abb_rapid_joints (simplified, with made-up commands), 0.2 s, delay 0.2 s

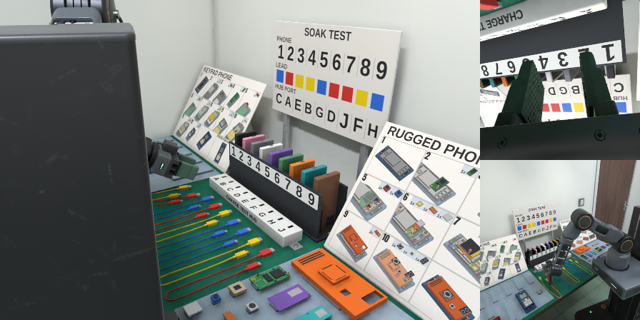R joints 9 52 108 -90 61 -20, 475 -234 889, 2 -89 -46, 100 0 4, 37. Torso joints 548. Base. Camera -443 -107 1307, 88 -25 -39, -28 -96 0
MoveAbsJ [9.3,51.5,108.3,-89.6,61.0,-20.3], v10, fine, tool0;
g_MoveTo 37.1;
Set_torso [548.0];
Set_base [0.0,0.0,0.0];

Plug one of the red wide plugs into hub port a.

MoveAbsJ [9.0,52.8,109.1,-93.7,62.3,-19.4], v100, fine, tool0;
Set_base [-0.1,0.0,0.0];
